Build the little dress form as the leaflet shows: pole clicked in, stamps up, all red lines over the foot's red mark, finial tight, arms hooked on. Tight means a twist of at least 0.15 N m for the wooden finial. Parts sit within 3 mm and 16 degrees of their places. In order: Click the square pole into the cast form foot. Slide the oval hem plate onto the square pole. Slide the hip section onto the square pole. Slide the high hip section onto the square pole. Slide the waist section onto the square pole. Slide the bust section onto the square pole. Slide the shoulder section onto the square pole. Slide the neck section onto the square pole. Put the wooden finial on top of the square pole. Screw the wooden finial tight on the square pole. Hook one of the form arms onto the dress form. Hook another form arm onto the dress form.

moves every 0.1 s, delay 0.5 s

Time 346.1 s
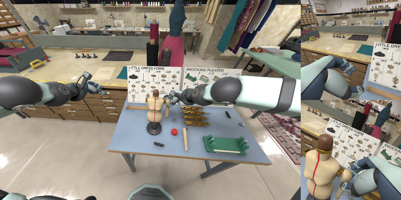C545 R526590334455589505513501599016t512524604i520553606m505552604r492536547e597526266 L446575338553571546566500425035t513485604i520437605m505437605r492466555e391536251 E505544

Rt500495500i499506500m500506501r500500501
Rt500492500i500509500m500509501r500499504
Ri500508499m500509500
Rm500506500r500499504
Rt501499500r500499504
Rr500499504
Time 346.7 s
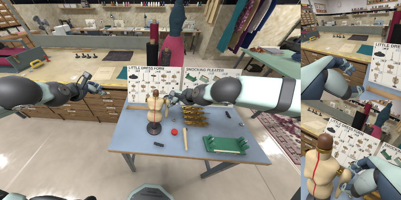C545 R526591334455589505513501599021t512522604i520556606m505554604r492536547e597526266 L446575338553571546566500425035t513485604i520437605m505437605r492466555e391536251 E505544

Rr500499503
Ri500499500
Rr500500501
hold
hold
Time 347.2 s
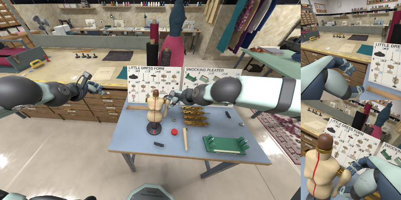C545 R526590334455589505513501599038t512514604i520565605m505564605r492534553e597526266 L446575338553571546566500425035t513485604i520437605m505437605r492466555e391536251 E505544

R506498498
R515495496
R526492493500499500500
R535493489500498499500
R535499486500493498500
R527508485500487496500
R519514486500483495500
